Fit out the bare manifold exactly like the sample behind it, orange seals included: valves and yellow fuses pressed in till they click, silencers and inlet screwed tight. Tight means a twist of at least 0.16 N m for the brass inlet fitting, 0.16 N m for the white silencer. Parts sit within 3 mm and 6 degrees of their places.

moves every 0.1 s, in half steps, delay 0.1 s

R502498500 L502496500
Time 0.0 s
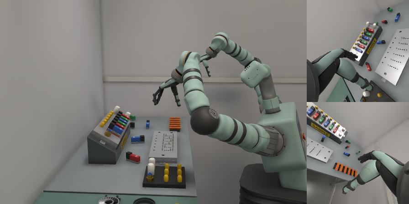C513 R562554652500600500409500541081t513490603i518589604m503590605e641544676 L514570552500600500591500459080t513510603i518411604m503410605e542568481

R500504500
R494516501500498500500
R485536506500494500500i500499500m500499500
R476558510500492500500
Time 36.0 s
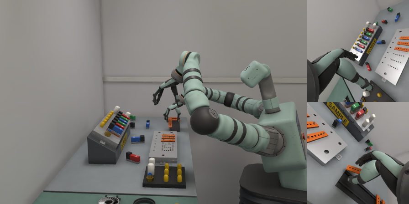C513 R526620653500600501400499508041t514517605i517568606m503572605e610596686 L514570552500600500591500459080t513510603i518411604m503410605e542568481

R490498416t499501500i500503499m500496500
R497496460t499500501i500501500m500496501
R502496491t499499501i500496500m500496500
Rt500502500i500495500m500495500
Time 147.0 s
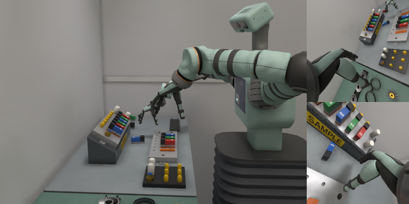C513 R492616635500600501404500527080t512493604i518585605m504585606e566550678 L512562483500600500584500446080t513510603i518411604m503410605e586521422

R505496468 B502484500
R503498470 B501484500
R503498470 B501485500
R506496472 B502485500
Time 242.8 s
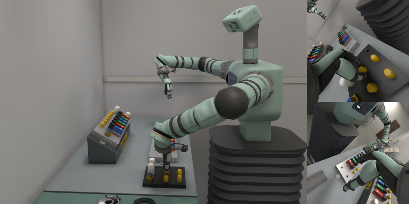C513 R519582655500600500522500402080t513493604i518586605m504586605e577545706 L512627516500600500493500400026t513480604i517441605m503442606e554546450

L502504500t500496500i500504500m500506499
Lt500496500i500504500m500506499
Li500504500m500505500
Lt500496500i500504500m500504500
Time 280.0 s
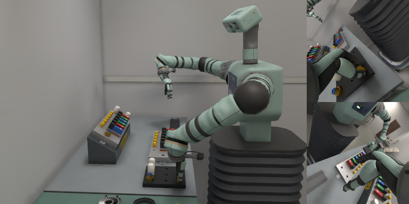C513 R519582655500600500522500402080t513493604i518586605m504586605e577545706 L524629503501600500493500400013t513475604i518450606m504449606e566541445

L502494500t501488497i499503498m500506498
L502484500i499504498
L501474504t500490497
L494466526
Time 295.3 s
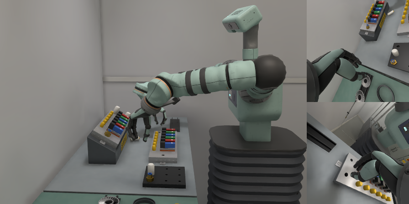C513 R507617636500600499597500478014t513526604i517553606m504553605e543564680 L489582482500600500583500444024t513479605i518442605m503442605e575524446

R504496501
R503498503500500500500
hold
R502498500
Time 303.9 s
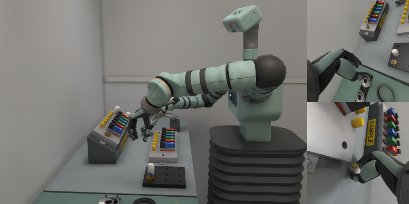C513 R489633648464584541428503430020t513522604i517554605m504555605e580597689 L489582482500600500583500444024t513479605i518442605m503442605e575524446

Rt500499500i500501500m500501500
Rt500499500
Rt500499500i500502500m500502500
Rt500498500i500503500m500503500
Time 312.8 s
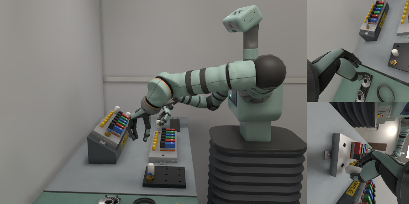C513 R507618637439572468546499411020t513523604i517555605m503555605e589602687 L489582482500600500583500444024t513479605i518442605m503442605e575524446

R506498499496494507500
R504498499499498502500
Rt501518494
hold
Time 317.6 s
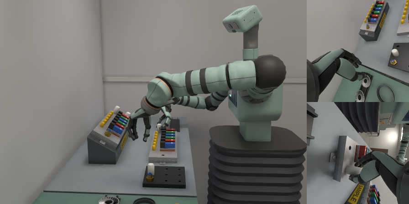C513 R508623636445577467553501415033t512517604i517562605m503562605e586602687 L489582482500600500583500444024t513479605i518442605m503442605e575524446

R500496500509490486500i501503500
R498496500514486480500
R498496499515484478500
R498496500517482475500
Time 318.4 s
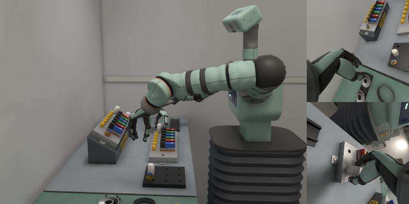C513 R507623636476594477570500429038t512514604i518565605m503565605e567588689 L489582482500600500583500444024t513479605i518442605m503442605e575524446

R500496498522482480500
R500496498522482480500
R498496499523484482500
R500496498519488485500
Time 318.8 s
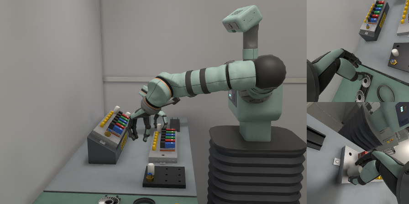C513 R507623636494599492579500439038t512514604i518565605m503565605e555580685 L489582482500600500583500444024t513479605i518442605m503442605e575524446

R501498498514484490500
R502498500507456496500
R500496500502426500500
R500496500500414500500e453456466
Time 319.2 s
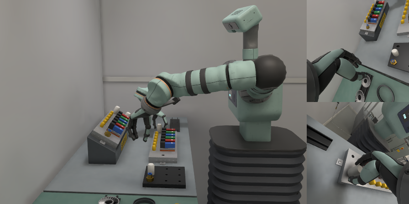C513 R507623636500600500595500470038t512514604i518565605m503565605e544574678 L489582482500600500583500444024t513479605i518442605m503442605e575524446

R500498500500412500500e456444469
R500496500500412500500e462444472
R502496500500412500500e469450474
R502496501500412500500e476456479
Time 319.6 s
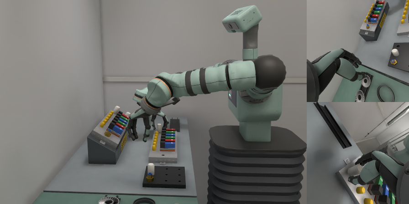C513 R507623636500600500593500536038t512514604i518565605m503565605e536562672 L489582482500600500583500444024t513479605i518442605m503442605e575525446

R502496501500412500500e484462483
R502496501500412500500e489470490
R502498500500418500500e495478497
R502498500500450500500
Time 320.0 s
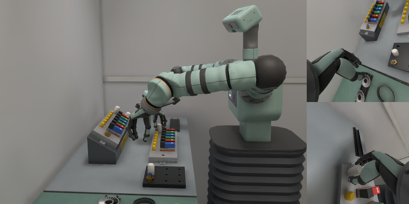C513 R507623636500600500557499582038t512514604i518565605m503565605e534556670 L489582482500600500583500444024t513479605i518442605m503442605e575524446

R502496501500484500500
hold
hold
hold
hold
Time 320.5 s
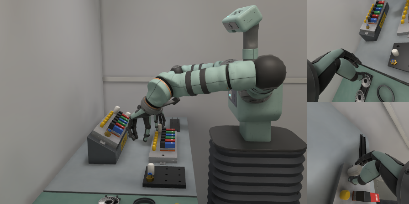C513 R507623636501600501545499589038t512514604i518565605m503565605e534555671 L489582482500600500583500444024t513479605i518442605m503442605e575524446

hold
R502498501498500500500t500506500i500495500m500494500
Ri500489500m500489500
Rm500492500
Rt500505500i500495500m500494500
Ri500501500
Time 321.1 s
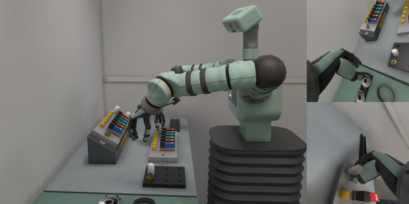C513 R507623636500600500545500589024t512520604i518557606m503556606e534555671 L489582482500600500583500444024t513479605i518442605m503442605e575524446

Rt500504500i500501500m500499500
Rt501505499i500494499m500497499
Rt502515495i499487496m501493497
R502500501t502520493i499484495m501491496
R502502501t502518494i499486496
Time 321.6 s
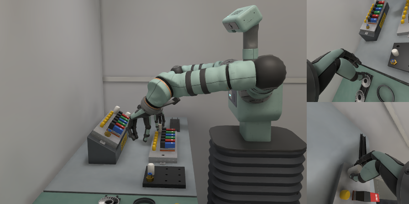C513 R507623636501600500545500589019t513523604i518555605m503555605e534555671 L489582482500600500583500444024t513479605i518442605m503442605e575524446

Rt502517495i499487497m500492498
Rt502518494i499486496
Rt502520493m500492497
Rt502519494
R502500500498506500500t501515495i499489496m501494497
R502500501498542500500t501513496i499490497m501494498
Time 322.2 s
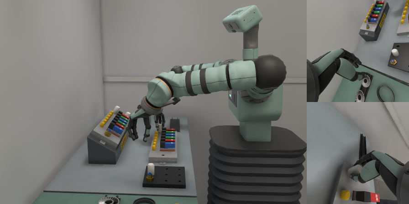C513 R507623636500600500545500589019t513523604i518555606m503554605e534555671 L489582482500600500583500444024t513479605i518442605m503442605e575524446

R502500501500582500500t501512497
R500500500500598500500t501513496
R500500500500602500500t502514496
R502500501500602500500m500494498
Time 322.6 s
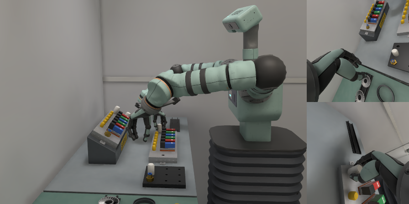C513 R507623636500600500582500557019t512523604i518555605m504554605e533553670 L489582482500600500583500444024t513479605i518442605m503442605e575524446

R502500501500602500500i500489497
R500500502498602500500t501515496
R502500501498602500500
R502500501500602500500t501514496
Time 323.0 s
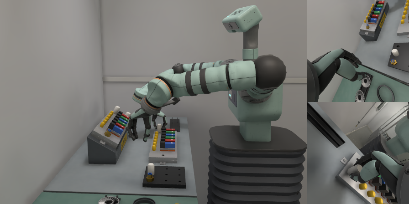C513 R507623636500600500597500474019t513523604i519555606m503554605e539553679 L489582482500600500583500444024t513479605i518442605m503442605e575524446

R500500502500604500500e546494555
R502500501498604500500
R502500501498602500500t501513496i498491497
R502500501498602500500m500495498e559482550
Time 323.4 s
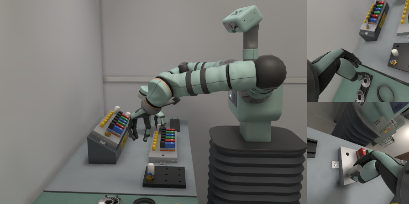C513 R507623636500600500551500414019t512523604i519554605m503554605e550551691 L489582482500600500583500444024t513479605i518442605m503442605e575525446

R501500504498602500500
R501500504498602500500t502515496i499491497
R501500504500600500500t502517495i499488496m500494498e534456521
R500500502498582500500t502518495i499487496m501493498
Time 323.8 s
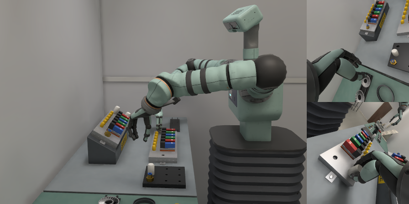C513 R507624636500600500486500401019t512523604i518555605m503554605e559546698 L489582482500600500583500444024t513479605i518442605m503442605e575524446

R500500502498560500500e494444493
R502500501498550500500e492458492
R506500501500550500500t501517495
R506500499500562498500t501516496i500488497m500494498e538562528
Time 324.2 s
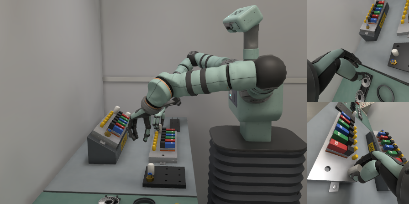C513 R507624636500600500439500420019t513523604i517555605m504554605e560536697 L489582482500600500583500444024t513479605i518442605m503442605e575525446

R502500501500578500500t502515496i500490497
R503500503500590502500t504515496i500492498m500495498
R502500501500598502500t503512497
R502500501500600502500t503511497i499492498
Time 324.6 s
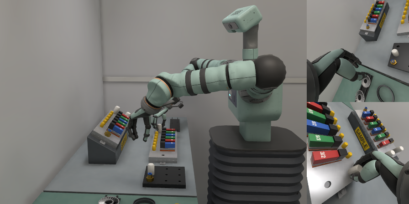C513 R507624636501600500407501464019t511523604i518555605m503554606e565548701 L489582482500600500583500444024t513479605i518442605m503442605e575524446

R502500500500602502500t502510497e446544463
R502498500500578502500i499492498
R502498500502536501500m500496499
R504498501502510500500
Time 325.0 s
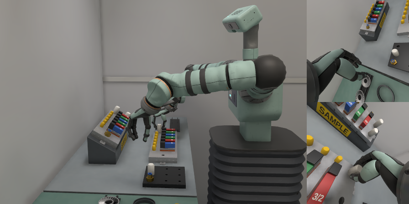C513 R507623636500600499405500532020t512522604i518555606m503554605e556556695 L489582482500600500583500444024t513479605i518442605m503442605e575524446

R504498501t503512497
Rt502508498i499494498
Rt501504499i500497499m500498499
Rt499500500i500499500m500499500
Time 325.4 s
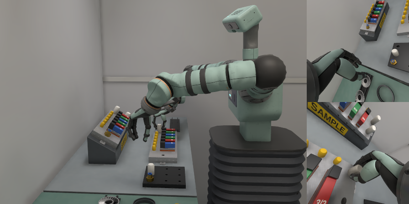C513 R507624636500600500407500537020t512522604i518555606m503554606e555557694 L489582482500600500583500444024t513479605i518442605m503442605e575524446

Rt500499500i500501500m500501500
Rt500498500i500501500m500502500
R502498501500476500500t500498500i500502500m500503500
R503498503500434500500t500497500i500503500m500503500
R503498503500404500500t500496500i500506500m500506500
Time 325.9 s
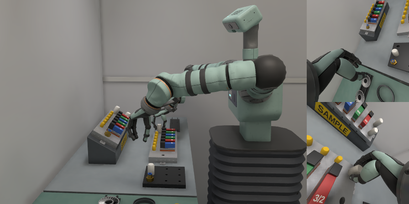C513 R507624636501600500401501515026t512520604i518558606m503557606e559555697 L489582482500600500583500444024t513479605i518442605m503442605e575524446

R503496503500394500500t501497500i500504499m501505499
R503496503500400500500m501503499e524448515
R500496502498414500500
R500496500496426499500e486444491
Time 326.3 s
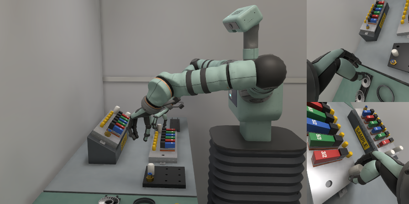C513 R508624636501600502413501451032t512517604i518562605m503562605e565548701 L489582482500600500583500444024t513479605i518442605m503442605e575524446

R499496502498432499500
R497494505500440502500e478472485
R497494503499444502500e496520499
R502496501498442499500
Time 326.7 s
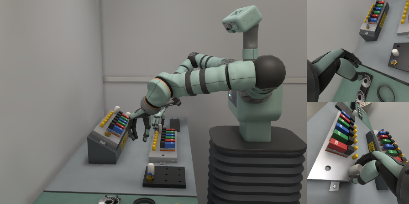C513 R507624636500600501447501415033t513517604i518562605m504562605e561538699 L489582482500600500583500444024t513479605i518442605m503442605e575525446

R502496501498426499500
R502498500498406500500
R500498498498396500500
R499496496500394500500e437526453
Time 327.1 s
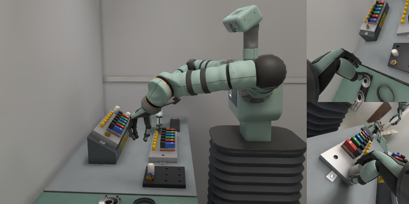C513 R507624636500600500506500400033t513517604i518562605m504562605e559548697 L489582482500600500583500444024t513479605i518442605m503442605e575524446

R500496498502394500500
R502496500502394500500
R502496500502394500500e439506434
R502498500502394501500
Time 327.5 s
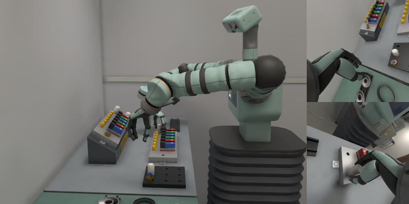C513 R507624636500600499576499435033t513517604i518562605m504562605e546553687 L489582482500600500583500444024t513479605i518442605m503442605e575525446

R502498501502394501500
R500498502504394501500
R500498500504394501500e468494452
R500498500502394501500e474488461
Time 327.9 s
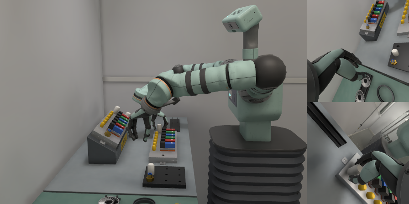C513 R507624636500600499600500509033t513517604i518562605m504562605e536554675 L489582482500600500583500444024t513479605i518442605m503442605e575524446

R502496501502394501500
R503496503503394503500
R503496503503394503500
R502498501502394501500
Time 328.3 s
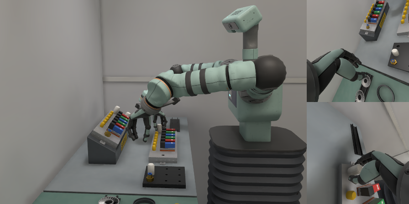C513 R507623635500600500554500584033t513517604i518562605m504562605e534554670 L489582482500600500583500444024t513479605i518442605m503442605e575524446

R502498501500396500500
R502498501500400500500t500502500m500499500
R502498501500432502500t500505500i500496500m500496500
R502498501500474502500
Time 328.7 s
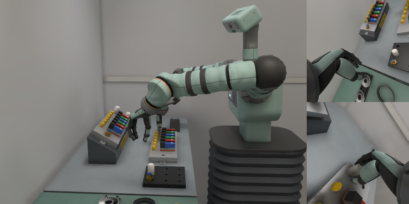C513 R507623635501600500487500599030t513518604i518561605m504561605e539561677 L489582482500600500583500444024t513479605i518442605m503442605e575525446

Rt500504500m500496500
Rt500504500i500497500m500496500
Ri500497500m500496500
R502498501500504500500t500501500i500501500m500499500
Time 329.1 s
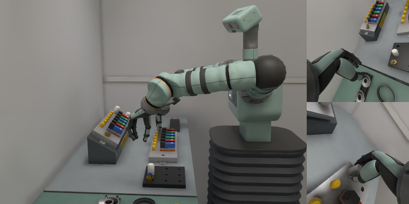C513 R507623635500600500486500599022t513522604i518558605m504557605e539561677 L489582482500600500583500444024t513479605i518442605m503442605e575525446

R502498501500536500500t501511497i499493499m500497499
R502498501498578500500t503526490i499484495m500492497
R500498502500600500500t505536482i499476491m500488495e473466465
R500496502500606500500t505533484i499479491
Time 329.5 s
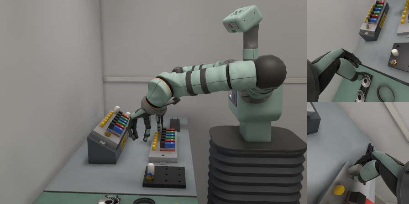C513 R507624635500600500525500597019t512525604i518556605m503555605e536557673 L489582482500600500583500444024t513479605i518442605m503442605e575525446

R500496502500606500500t505531486i497479492m501489496
R501496504500606500500t507527488i495481493m501490496
R503496503500606500500t507524490i497483494m501492497
R503496503500604500500t506521492i500486495m501493497
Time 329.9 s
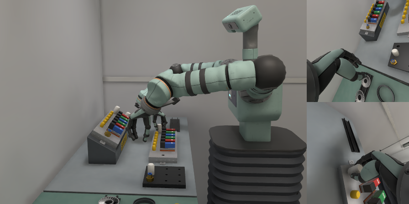C513 R507624636501600500592499540018t512525604i517556605m503554605e533552670 L489582482500600500583500444024t513479605i518442605m503442605e575524446

R503496503500604502500t504518494i500488496m501495498
R503496503500604502500t503515495i499489497m501496499
R503496503498606500500t502514496i499490497
R505496503498606500500
